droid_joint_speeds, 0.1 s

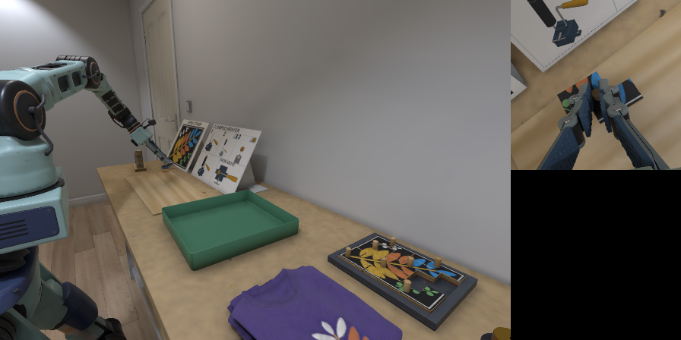R joints -65 69 1 49 139 -69 107, 467 540 113, 55 -26 -79, -42 -91 0, 11. Torso joints 391. Base. Camera 137 -635 385, 57 78 -27, 81 -59 0

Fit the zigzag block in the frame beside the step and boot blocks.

[-0.07, -0.17, -0.16, 0.07, 0.14, -0.04, -0.11, 1.00, 0.032, 0.000, 0.000, 0.00]
